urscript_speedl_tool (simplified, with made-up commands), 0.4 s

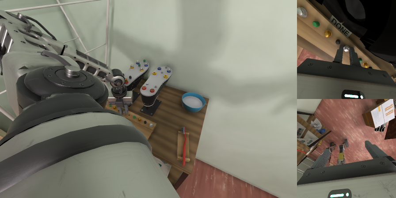R 431 268 -130, 0 100 0, 53 0 -85, 110. L -131 495 421, 0 100 0, 100 0 1, 20. Base. Head 58 44. Camera 531, 0 69 72, 100 0 0

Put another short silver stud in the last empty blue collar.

right: speedl(in_tool([0.000, 0.000, 0.000, 0.00, 0.00, 0.00]), a=5)
right: rq_move(0)
left: speedl(in_tool([0.000, 0.000, 0.000, 0.00, 0.00, 0.00]), a=5)
left: rq_move(255)
set_base([0.000, 0.000, 0.000])
set_head([0.00, 0.00])
